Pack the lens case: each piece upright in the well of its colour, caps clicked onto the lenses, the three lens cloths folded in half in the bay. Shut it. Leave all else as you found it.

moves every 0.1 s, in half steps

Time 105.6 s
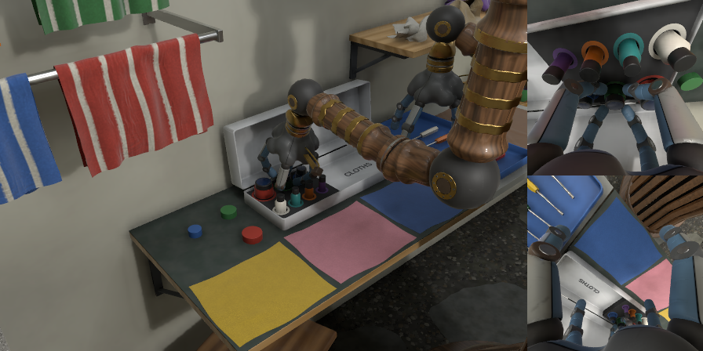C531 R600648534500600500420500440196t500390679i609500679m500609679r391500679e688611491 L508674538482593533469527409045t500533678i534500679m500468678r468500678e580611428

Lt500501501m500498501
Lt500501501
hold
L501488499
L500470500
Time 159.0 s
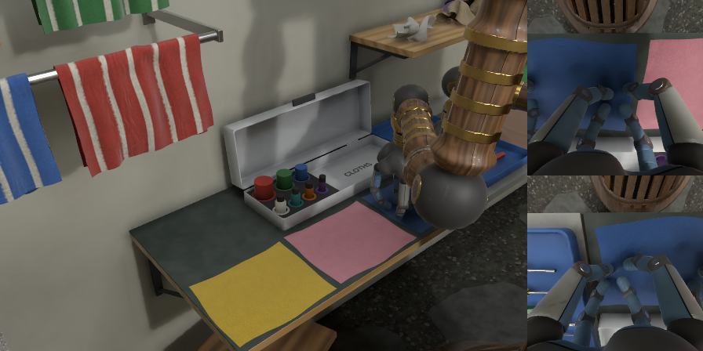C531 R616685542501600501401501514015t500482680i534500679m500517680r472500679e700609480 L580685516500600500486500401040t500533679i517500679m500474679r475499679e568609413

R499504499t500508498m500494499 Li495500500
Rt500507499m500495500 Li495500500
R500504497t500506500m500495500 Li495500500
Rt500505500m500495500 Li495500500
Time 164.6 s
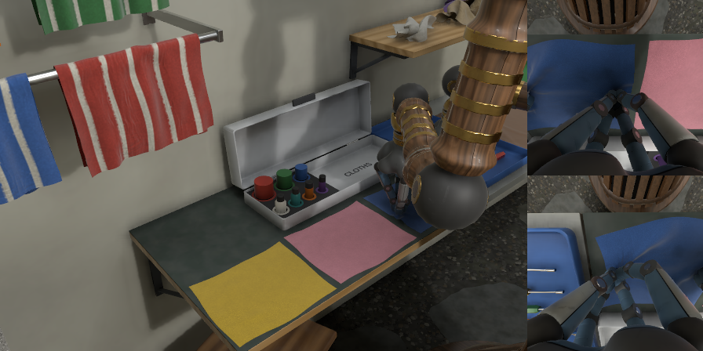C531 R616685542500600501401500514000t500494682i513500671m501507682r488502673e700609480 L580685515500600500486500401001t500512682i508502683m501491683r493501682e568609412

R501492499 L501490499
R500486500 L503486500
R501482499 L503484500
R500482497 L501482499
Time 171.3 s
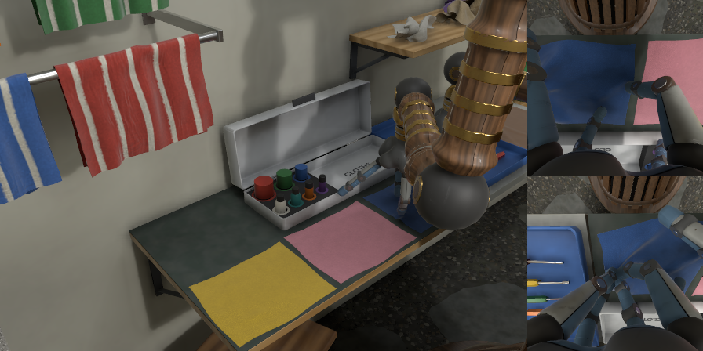C531 R615677541500600500401500514000t500494682i513500671m501507682r489502673e700609480 L580682516500600500486500401056t500538679i646500657m500462679r354500658e569609412

hold
L501506499
L500512500
L499512499
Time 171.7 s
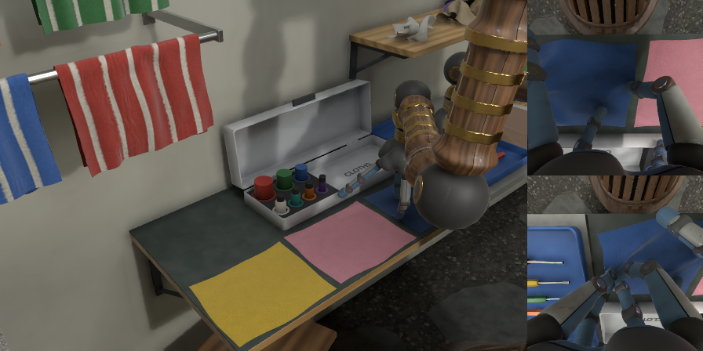C531 R615677541500600500401500514000t500494682i513500671m501507682r489502673e700609480 L580683516500600500486500401056t500538679i646500657m500462679r354500658e569609413

L500512497
hold
L501502499
hold
L501498499499500499500
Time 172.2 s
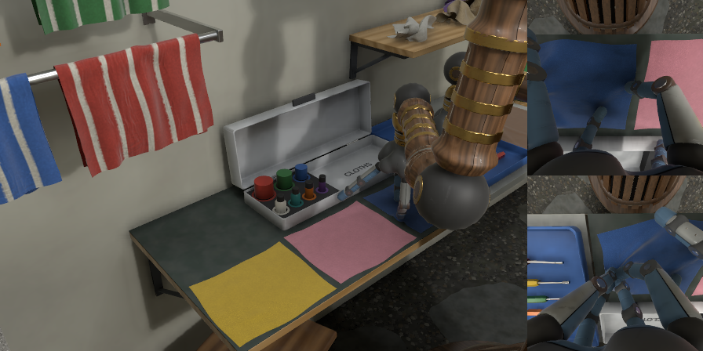C531 R615677541500600500401500514000t500494682i513500671m501507682r489502673e700609480 L580685516500600500486500401056t500538679i646500657m500462679r354500658e569609412

hold
hold
hold
L500502500
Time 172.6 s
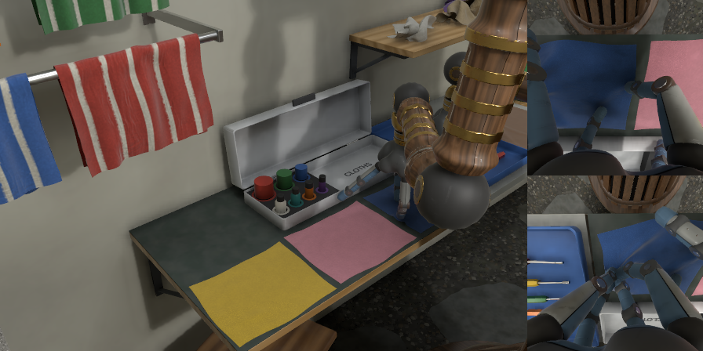C531 R615677541500600500401500514000t500494682i513500671m501507682r489502673e700609480 L580685516501600499486499401056t500538679i646500657m500462679r354500658e570609413

hold
hold
L501502499
hold
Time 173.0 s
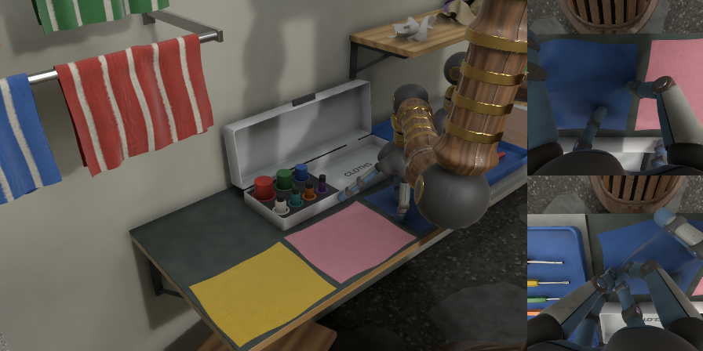C531 R615677541500600500401500514000t500494682i513500671m501507682r489502673e700609480 L580685516501600499486499401056t500538679i646500657m500462679r354500658e570609413

L500502497
L500502497
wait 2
Lt500496500m500505500
L501504499
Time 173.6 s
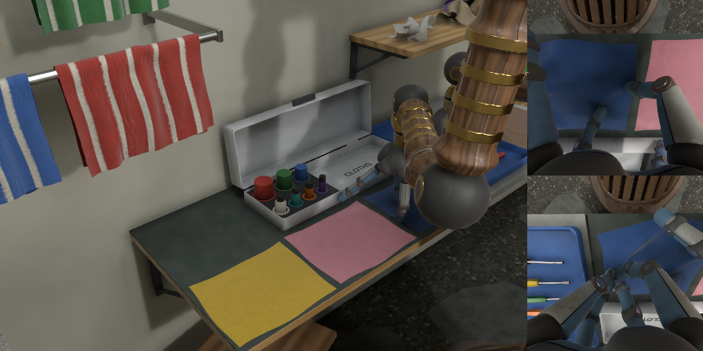C531 R616677541500600500401500514000t500494682i513500671m501507682r489502673e700609480 L580686516501600500486500401056t500538679i646500657m500462679r354500658e570609413

Lt500496500
Lt500495500m500500499
Lt500495500
Lt500495500
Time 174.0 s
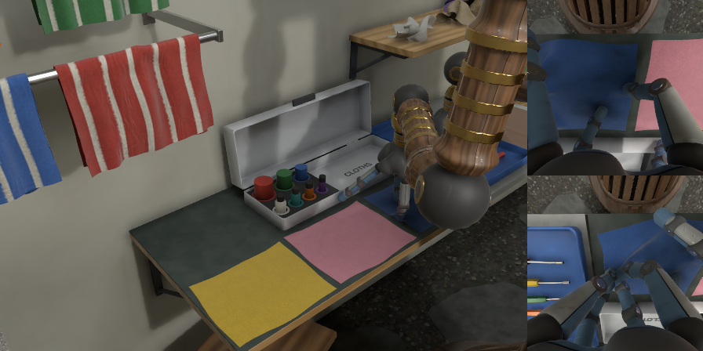C531 R616677541499600500401500514000t500494682i513500671m501507682r489502673e700609480 L580686516501600499486500401049t500532679i646500657m500464678r354500658e570609413

L501502499t500497498i499500501m500506498
Lt500490495i494500505m500517494r504500503
Lt500483491i493500506m500526488r507500506
Lt500499502i501500499m500498503r499500499
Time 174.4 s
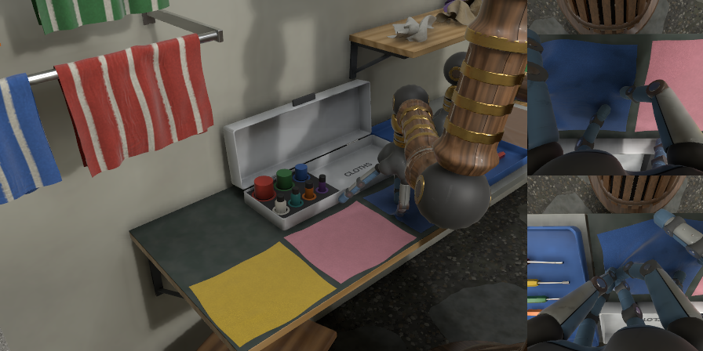C531 R615677541500600500401500514000t500494682i513500671m501507682r489502673e700609480 L580686516501600499486499401024t500522674i642500661m500478673r358500660e570609413

L500500497m500493506
Lt500506506m500491508
Lt500499502m500500502
Lt500498501m500503501
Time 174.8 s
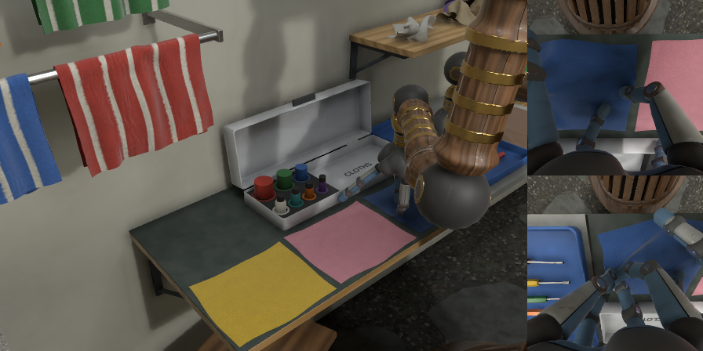C531 R616677541499600500401500514000t500494682i513500671m501507682r489502673e700609480 L580686516501600500486500401030t500523678i645500658m500473678r354500658e570609413

Lt500496501m500504501
Lt500496500m500505500
Lt500500499m500506500
Lt500501499m500507499
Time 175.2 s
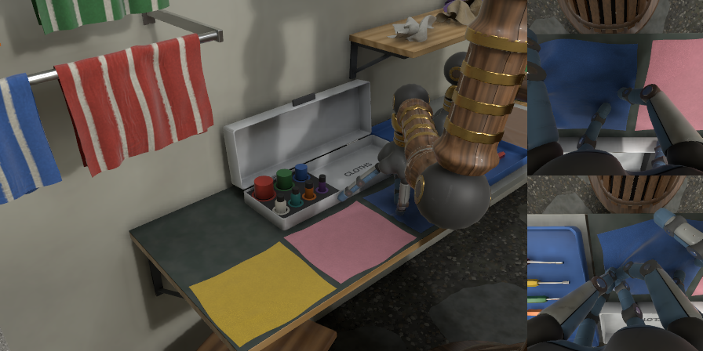C531 R616677541500600500401500514000t500494682i513500671m501507682r489502673e700609480 L580685516501600500486500401025t500520679i645500658m500476680r354500658e570609413

Lm500507499
Lm500507499
Lm500508499
Lt500501501m500508499
Lm500509498
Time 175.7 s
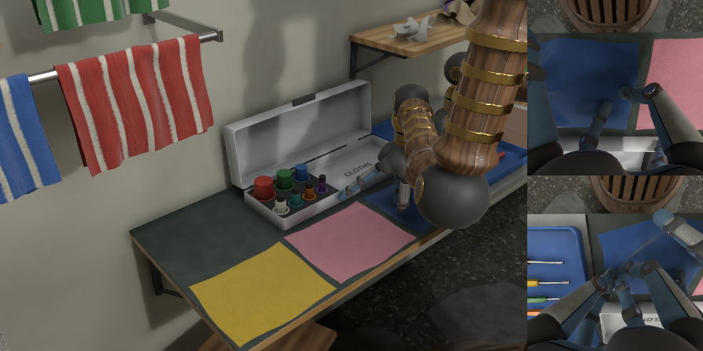C531 R616677541499600500401499514000t500494682i513500671m501507682r489502673e700609480 L581685517501600501486501401023t500522679i645500658m500479681r354500658e569609413

Lm500510498
Lm500509498
L500504494m500508498
Lm500509498
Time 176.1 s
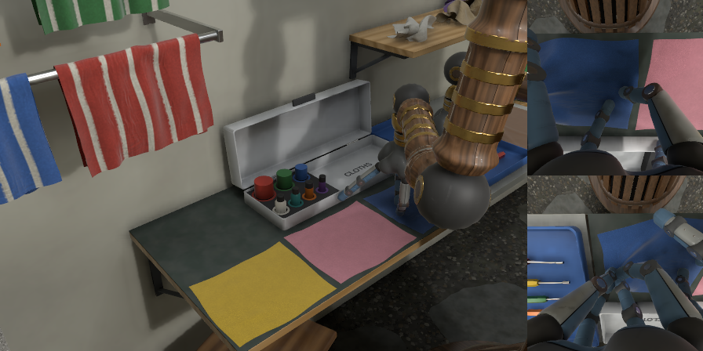C531 R616677541499600500401500514000t500494682i513500671m501507682r489502673e700609480 L581685516501600501486501401019t500523679i645500658m500485681r354500658e569609413

L499504496m500508499
Lm500507501
Lm500509500
Lt500496498m500511497
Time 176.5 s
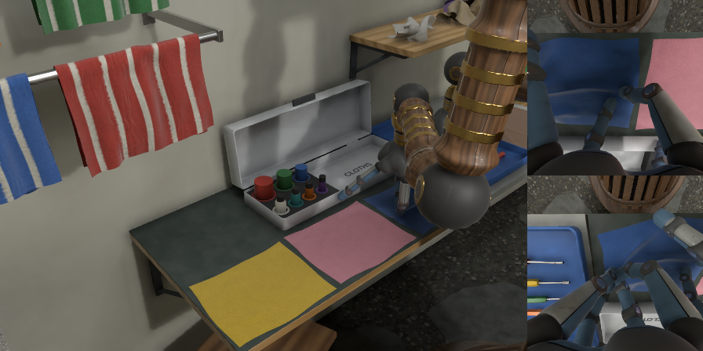C531 R616677541499600500401500514000t500494682i513500671m501507682r489502673e700609480 L581685517501600500486501401012t500523679i645500658m500491682r354500658e570609413

L499506493t500488494i496500504m500518487r504500504
Lt500482491i492500506m500528479r507500506
Lt500483490m500524479r508500506
Li492500506m500523482r508500506
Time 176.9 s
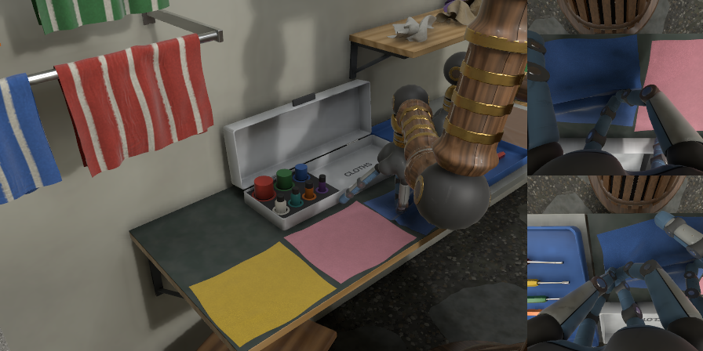C531 R615677541500600500401500514000t500494682i513500671m500507682r489502673e700609480 L580686516501600500486500401000t500515676i638500664m500502676r360500663e570609413

L501502499i492500506r508500506
Li492500505r508500505
L501502499i492500505r508500505
Li492500505r508500505
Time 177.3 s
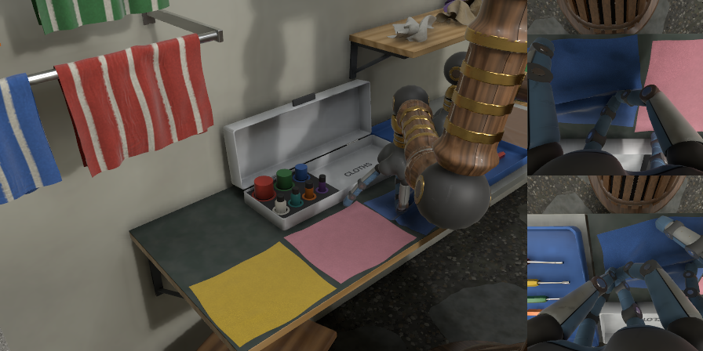C531 R615677541499600500401499514000t500494682i513500671m500507682r489502673e700609480 L580686516501600499486499401000t500515676i629500670m500502676r370500670e570609413

L501502499i492500505r508500505
L501504499i491500505r509500505
Li493500504r507500504
Li495500502r505500502
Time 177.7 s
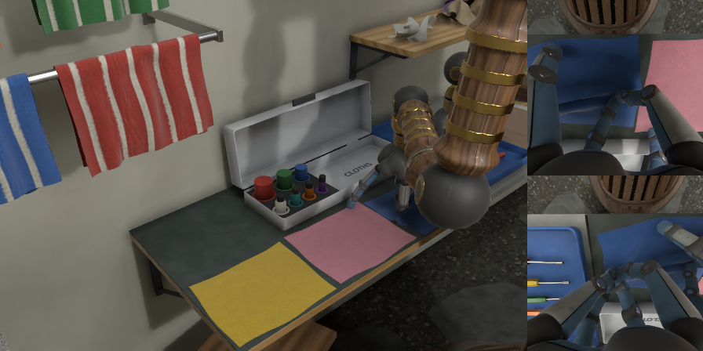C531 R615677541499600500401500514000t500494682i513500671m500507682r489502673e700609480 L580686516501600499486499401000t500515676i620500675m500502676r380500675e570609413

Li496500502r504500502
hold
Lr503500501
Li499500500
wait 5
L501498499
L501492499
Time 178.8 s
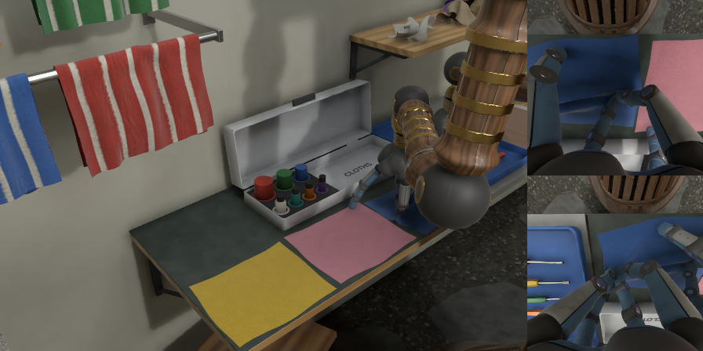C531 R615677541499600500401500514000t500494682i513500671m500507682r489502673e700609480 L580686516500600499486499401000t500515676i616500677m500502676r384500677e570609413

L499486499
L500482497
L501482499501500501500
L501484499
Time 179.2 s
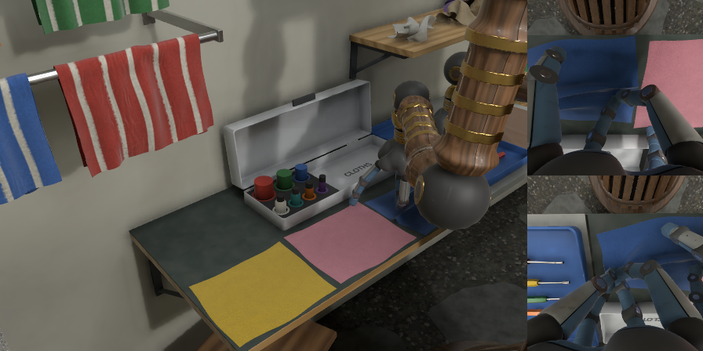C531 R616677541500600500401500514000t500494682i513500671m501507682r489502673e700609480 L580683516500600500486500401000t500515676i616500677m500502676r384500677e570609412

L501484499
L501484499t500504503i530500481m500495505r470500481
Lt500501503m500495504
Lm500493502
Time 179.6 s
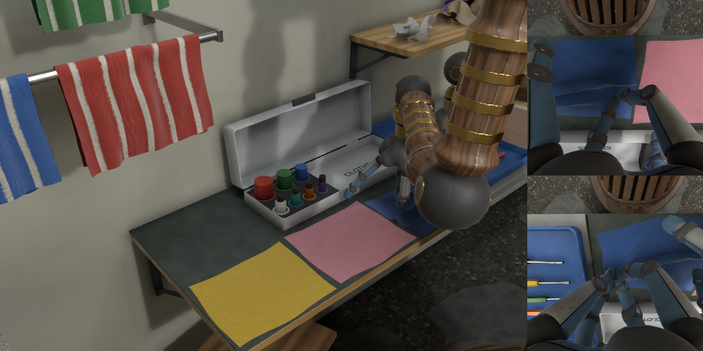C531 R616677541500600500401500514000t500494682i513500671m501507682r489502673e700609480 L580680516500600500486500401000t500517677i630500669m500500678r370500669e569609412

Lt500496501i509500493m500491500
L496498493500494500500t500502500m500479503
L486496485500486500500t500509500m500476503
L482496481500482500500t500515500m500478500r499500499
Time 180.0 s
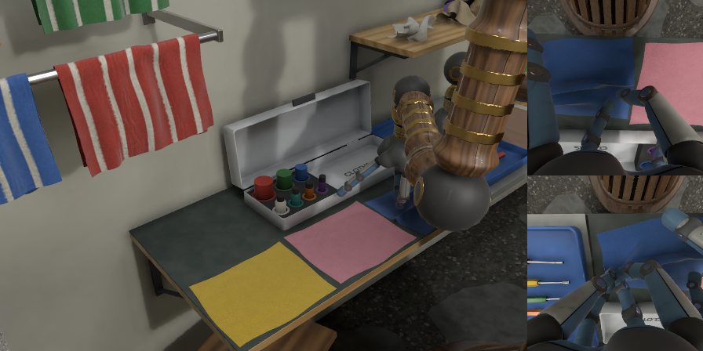C531 R616677541499600500401500514000t500494682i513500671m501507682r489502673e700609480 L579680514500600500491500400017t500519679i645500658m500482681r355500658e569609411

L481496480500482500500t500517500m500482498
L481494480500482500500t500517500m500483498
L481496480500482500500t500515500m500484499
L484496482500480500500t500510500m500489500
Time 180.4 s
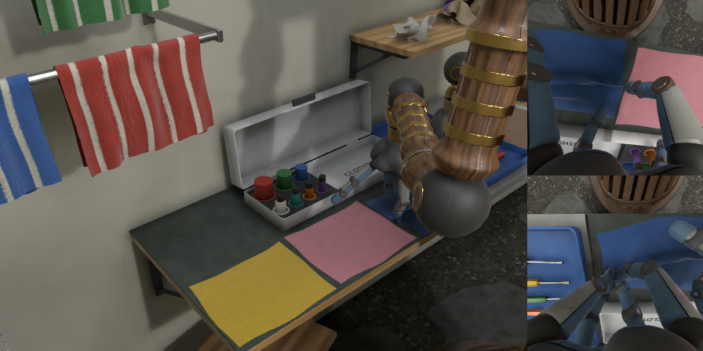C531 R615677541500600500401500514000t500494682i513500671m501507682r489502673e700609480 L575679511500600500504500400054t500537679i645500659m500464679r354500658e567608406

L488496484500478500500
L493498490500474500500
L499500496500468500500
L503500497500464500500
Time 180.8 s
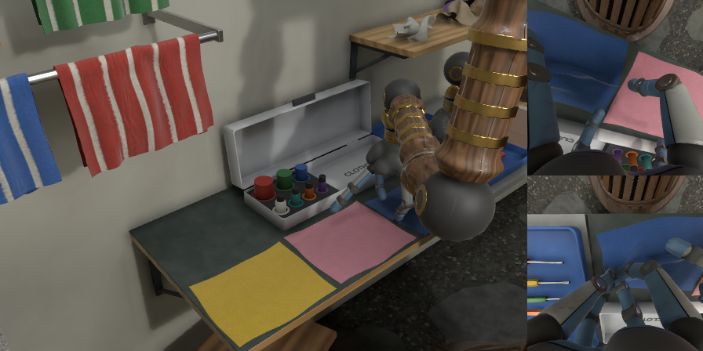C531 R615677541500600500401500514000t500494682i513500671m501507682r489502673e700609480 L572679508500600500522500403069t500545679i645500659m500456679r354500657e568608404

L503502497500464500500
L503500497500464500500e503500500
L503500497500464500500
L502500496500466500500
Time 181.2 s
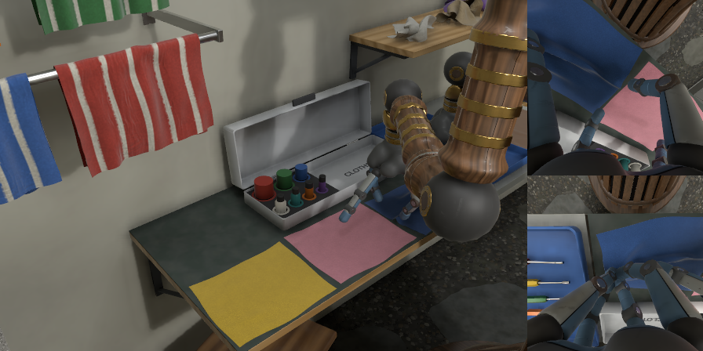C531 R615677541500600500401500514000t500494682i513500671m501507682r489502673e700609480 L573679508500600500552500415069t500545679i645500659m500456679r354500657e570608404

L502502496500466500500
L503502497500466500500
L507502499500470500500
L510502502500480500500
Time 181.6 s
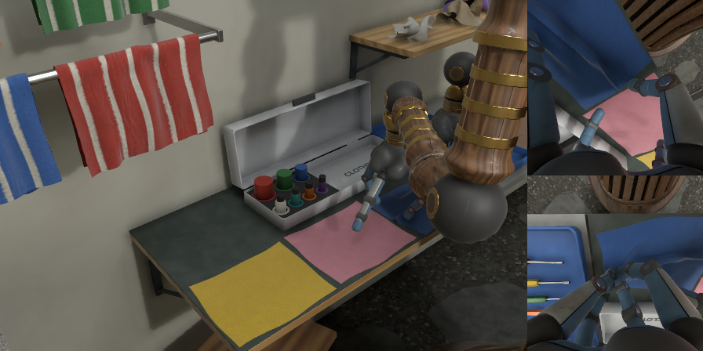C531 R615677541500600500401500514000t500494682i513500671m501507682r489502673e700609480 L573680507500600500572500431069t500545679i645500659m500456679r354500657e572608403

L514506506
L518508508
L519506509
L521506511
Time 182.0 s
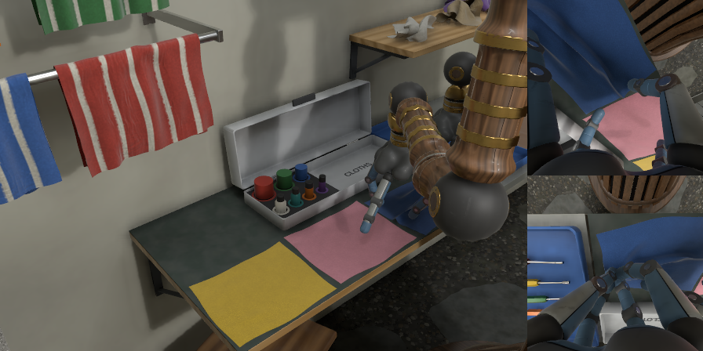C531 R615677541500600500401500514000t500494682i513500671m501507682r489502673e700609480 L577681509500600500574500433069t500545679i645500659m500456679r354500657e573609405

L519508509
L514506503
L507504502
hold
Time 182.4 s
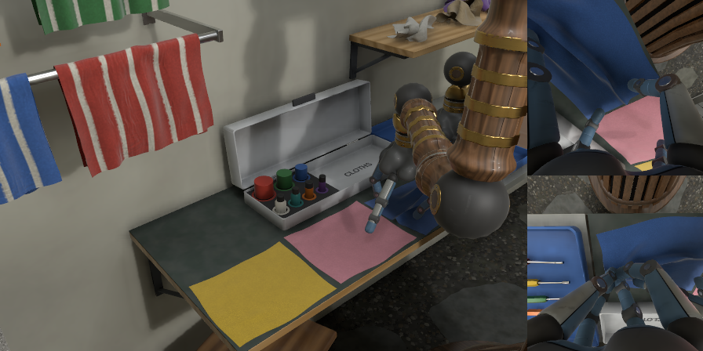C531 R616677541500600500401500514000t500494682i513500671m501507682r489502673e700609480 L580683511500600500574500433069t500545679i645500659m500456679r354500657e574609407

L500502500
L500502497
hold
L501500499
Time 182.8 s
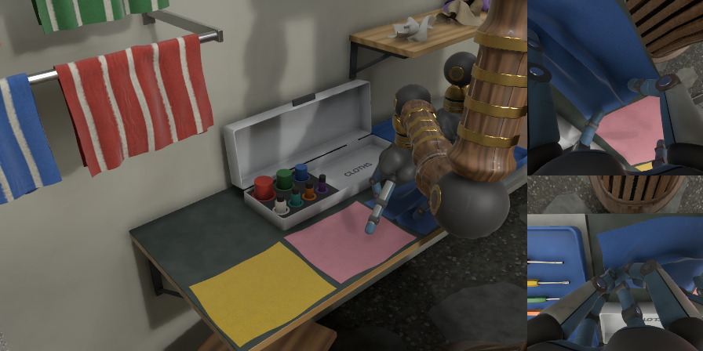C531 R615677541500600500401500514000t500494682i513500671m501507682r489502673e700609480 L580683510500600500574500433069t500545679i645500659m500456679r354500657e574609407

hold
hold
L500504500
L500510500
L501512499500500503500
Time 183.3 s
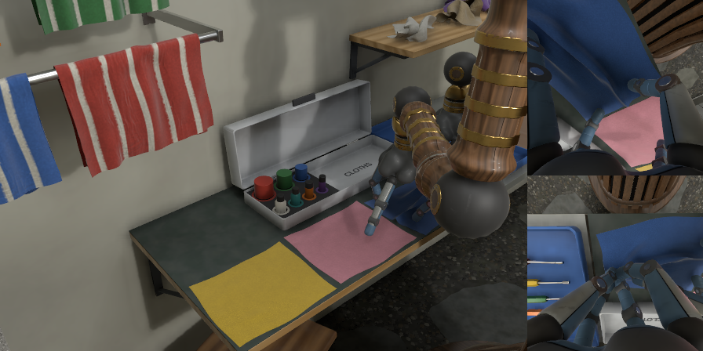C531 R615677541500600500401500514000t500494682i513500671m501507682r489502673e700609480 L579685511500600500574500433069t500545679i645500659m500456679r354500657e574609407

L501512499
L501510499
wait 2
Lm500501500
L501506499t500497499i499500500m500506498r504500503
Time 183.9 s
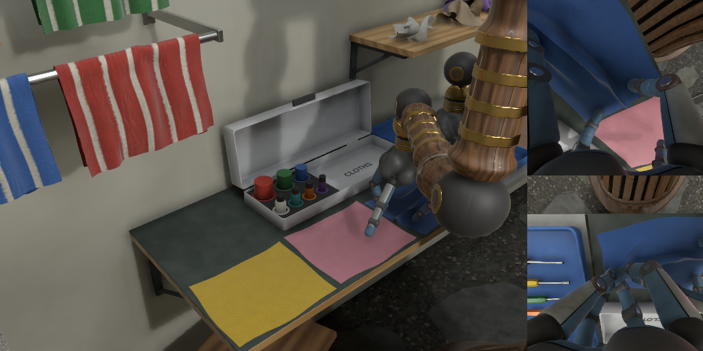C531 R616677541500600500401500514000t500494682i513500671m501507682r489502673e700609480 L580686511500600500574500433069t500544678i645500659m500456678r354500657e575609407

L500504497t500493498i495500504m500510497r507500506
Li491500507m500510497r508500506
L500504500i492500506r508500506
L500504500t500498500i495500504m500501501r508500506
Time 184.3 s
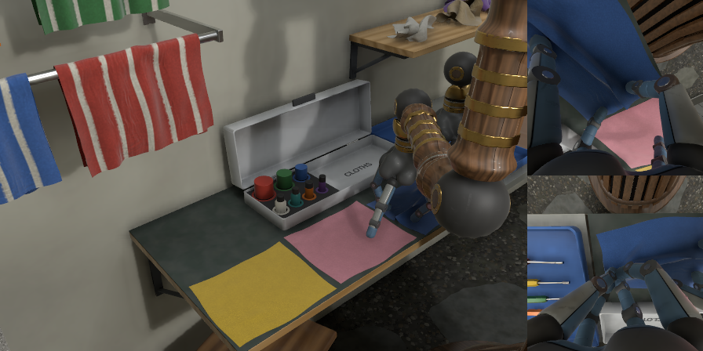C531 R616677541500600500401500514000t500494682i513500671m501507682r489502673e700609480 L580686511500600499574500433055t500540677i632500669m500465675r362500664e575609407

Lt500500501i500499500m500498502r508500505
L500504500i504500497m500496502r508500505
L500506500i506500496r505500503
Lt500501501i506500496r499500500
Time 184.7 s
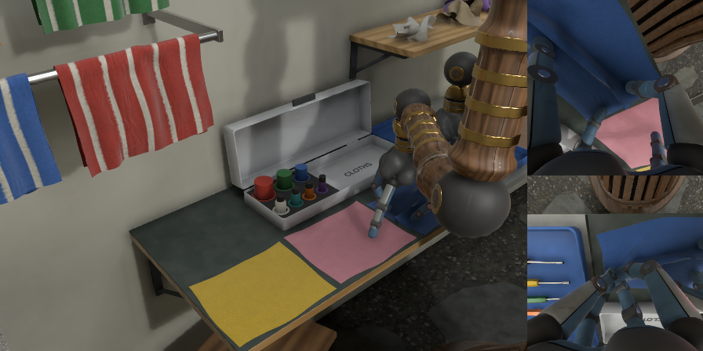C531 R616677541500600500401500514000t500494682i513500671m501507682r489502673e700609480 L580686511500600499574500433056t500539677i632500669m500464677r371500669e575609408

Li505500496m500496502r494500497
L499506499501498501500i505500496r492500495
Lt500502502i505500496r493500495
Lm500495502r494500496
